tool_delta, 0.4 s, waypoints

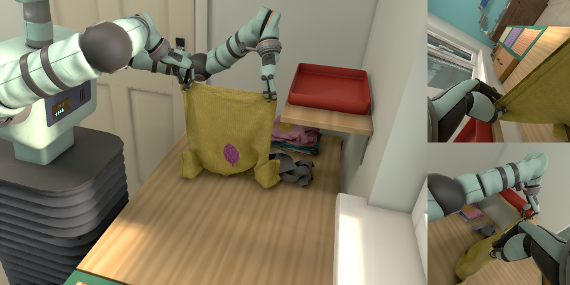R -75 398 976, 7 98 19, 100 -6 -8, 0, tips 12 36 105, 18 39 105, 3 41 106. L 165 397 901, 24 97 -6, 13 3 99, 0, tips 13 -37 102, 20 -46 105, 3 -46 103. Base. Camera 723, 1 52 86, 100 -2 0

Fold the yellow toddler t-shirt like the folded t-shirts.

R445487538500506503500t504524488i497485493m501490494 L520455546498504504500t502485493i497513494m500504498 B500500500
